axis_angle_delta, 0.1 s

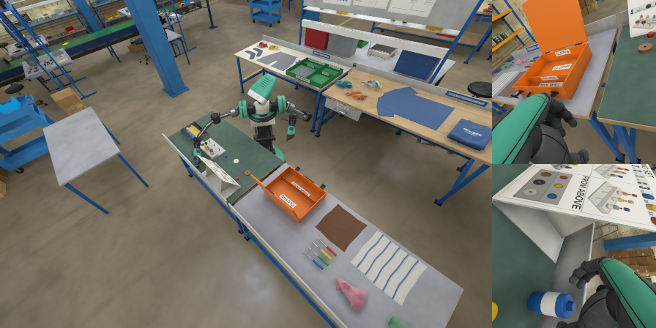R 521 -737 94, 22 -50 -84, 92 39 0, 58, tips 15 10 124, 24 83 125, 6 83 125, -10 40 66, -22 39 60. L 450 203 183, 6 -19 -98, -98 19 -9, 23, tips 15 -21 124, 15 -73 125, 6 -43 74, -10 -40 66, -21 -39 60. Base. Camera 1903 -119 1656, -63 -6 -78, 5 99 -12

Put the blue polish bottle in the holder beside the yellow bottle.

right position: 0.1 -0.2 -0.5; rotation: -0.99 -0.01 -0.17 0.1; gripper: 5.9; thumb: 0.0 0.0 0.0; index: 0.0 0.0 0.0; middle: 0.0 0.0 0.0; ring: 0.0 0.0 0.0; little: 0.0 0.0 0.0
left position: 0.0 0.0 0.0; gripper: 2.2; thumb: 0.0 0.0 0.0; index: 0.0 0.0 0.0; middle: 0.0 0.0 0.0; ring: 0.0 0.0 -0.1; little: 0.0 0.0 -0.1
base: 0.0 0.0 0.0
